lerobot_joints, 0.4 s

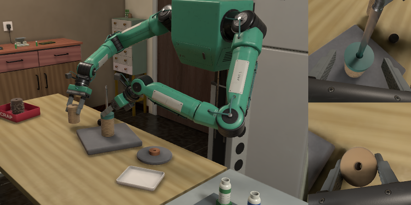R joints 39 60 -61 105 -127 48 19, 606 -314 86, 49 25 -84, 45 -89 -1, 53. L joints 35 23 -59 109 -138 56 2, 532 -73 144, 33 -69 -65, -90 -44 1, 82. Torso joints 733. Base. Camera 1204 1216 659, -54 -78 -32, -82 57 0
{"right_j1.pos": 39.2, "right_j2.pos": 60.1, "right_j3.pos": -60.6, "right_j4.pos": 105.0, "right_j5.pos": -126.9, "right_j6.pos": 48.2, "right_j7.pos": 18.7, "right_grip.pos": 49, "left_j1.pos": 35.4, "left_j2.pos": 23.3, "left_j3.pos": -58.9, "left_j4.pos": 109.5, "left_j5.pos": -137.5, "left_j6.pos": 55.8, "left_j7.pos": 1.6, "left_grip.pos": 75, "t1.pos": 732.7, "forward.pos": 0.0, "left.pos": 0.0, "turn_left.pos": 0.0}

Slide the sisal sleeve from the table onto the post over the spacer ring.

{"right_j1.pos": 46.7, "right_j2.pos": 62.3, "right_j3.pos": -59.4, "right_j4.pos": 112.2, "right_j5.pos": -119.4, "right_j6.pos": 56.4, "right_j7.pos": 16.6, "right_grip.pos": 46, "left_j1.pos": 33.3, "left_j2.pos": 32.7, "left_j3.pos": -55.1, "left_j4.pos": 120.9, "left_j5.pos": -136.1, "left_j6.pos": 60.9, "left_j7.pos": 6.3, "left_grip.pos": 75, "t1.pos": 732.2, "forward.pos": 0.0, "left.pos": -0.1, "turn_left.pos": 0.0}
